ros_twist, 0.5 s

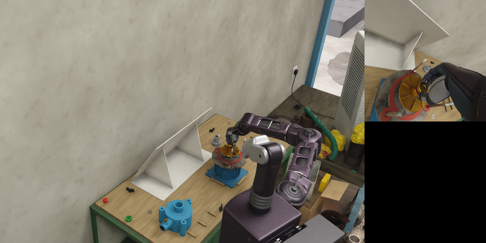R 562 -398 188, -1 0 -100, 96 -29 -1, 19, tips 11 24 104, 18 57 105, 3 55 105, -11 52 102, -24 54 92. Base. Camera -449 673 1238, 66 -51 -54, -59 -81 5

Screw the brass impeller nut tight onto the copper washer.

twist: {linear: {x: 0.003, y: 0.000, z: 0.001}, angular: {x: 0.00, y: 0.00, z: -1.52}}
gripper: {position: 0.004}
thumb: {thumb_x: 0.000, thumb_y: 0.000, thumb_z: 0.000}
index: {index_x: 0.000, index_y: 0.000, index_z: 0.000}
middle: {middle_x: 0.000, middle_y: 0.000, middle_z: 0.000}
ring: {ring_x: 0.000, ring_y: 0.000, ring_z: 0.000}
little: {little_x: 0.000, little_y: 0.000, little_z: 0.000}
cmd_vel: {linear: {x: 0.000, y: 0.000}, angular: {z: 0.000}}
